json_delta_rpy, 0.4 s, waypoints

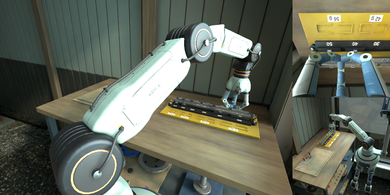R -298 -614 70, 1 -1 -100, 86 -51 2, 0, tips 0 -8 133, 6 2 132, -6 3 133. Base. Camera -267 171 414, 43 -81 -40, -88 -47 0

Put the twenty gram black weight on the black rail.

{"arm": {"position": {"x": 160.1, "y": -11.7, "z": 4.2}, "rotation": {"roll": -3.1, "pitch": -3.8, "yaw": 2.7}, "grip": 0.19, "thumb": {"thumb_x": 0.0, "thumb_y": -13.5, "thumb_z": 0.4}, "index": {"index_x": 12.0, "index_y": 8.0, "index_z": 0.0}, "middle": {"middle_x": -12.0, "middle_y": 7.0, "middle_z": 0.0}}}
